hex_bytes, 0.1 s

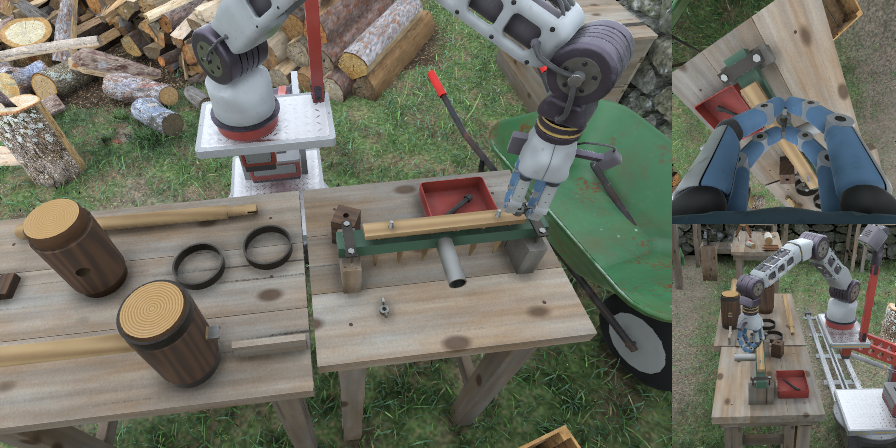R 291 523 456, 0 100 0, -34 0 -94, 0, tips 19 -5 147, 18 9 147, -18 5 146, -18 -9 146. Base. Camera 739, -2 78 63, 100 3 0

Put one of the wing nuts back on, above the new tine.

7B57A18088057F45DEFFF800800800800800800800800800800800800800800800
